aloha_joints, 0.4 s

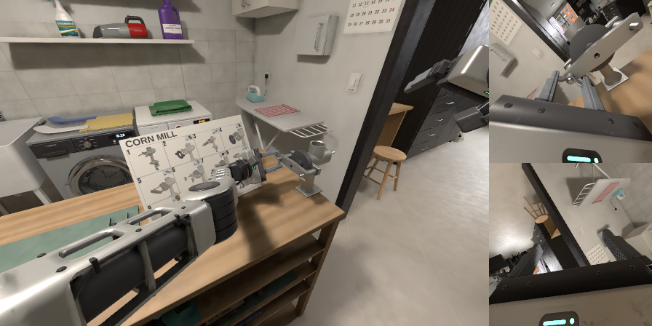R joints 68 38 -26 103 37 -91 51, 596 -269 1264, 88 0 -47, 18 93 33, 110. L joints 74 -22 105 42 4 -71 7, 712 47 1010, 67 -74 0, -41 -37 -83, 41. Torso joints 459. Base. Head 14 32. Camera 127 22 1354, 82 20 -53, 24 -97 0
[1.293, -0.385, 1.826, 0.732, 0.067, -1.235, 0.131, 0.37, 1.194, 0.660, -0.461, 1.798, 0.642, -1.584, 0.885, 1.00, 0.459, 0.000, 0.000, 0.000, 0.244, 0.558]

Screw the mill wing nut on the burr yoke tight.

[1.212, -0.386, 1.613, 0.712, 0.239, -1.213, -0.749, 0.28, 1.195, 0.660, -0.461, 1.795, 0.642, -1.582, 0.884, 1.00, 0.458, 0.000, 0.000, 0.000, 0.241, 0.558]
